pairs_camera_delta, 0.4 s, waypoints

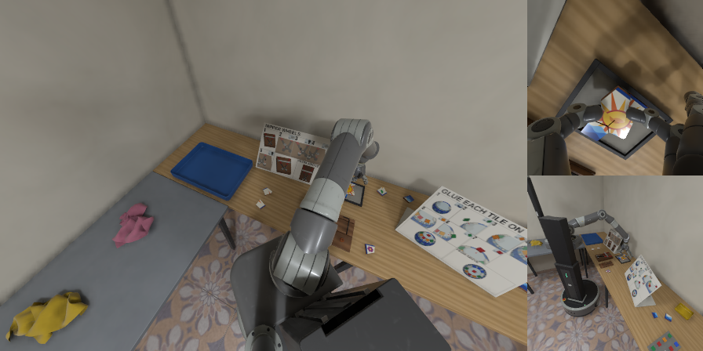R 504 39 1079, 0 60 80, 99 -14 11, 35, tips 0 -31 158, 30 115 164, 0 27 161, -30 115 164. Base. Head -25 53. Camera 923, 0 -61 -79

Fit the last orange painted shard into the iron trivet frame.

position x=-1 y=+1 z=+2 rotation rx=-0.5 ry=-0.4 rz=+0.3 grip=-15 thumb thumb_x=+0 thumb_y=+11 thumb_z=-5 index index_x=+0 index_y=+6 index_z=-5 middle middle_x=+0 middle_y=-15 middle_z=-7 ring ring_x=+0 ring_y=+6 ring_z=-4 | base forward=+0 left=+0 turn_left=+0.0 | head pan=+0.1 tilt=+0.0
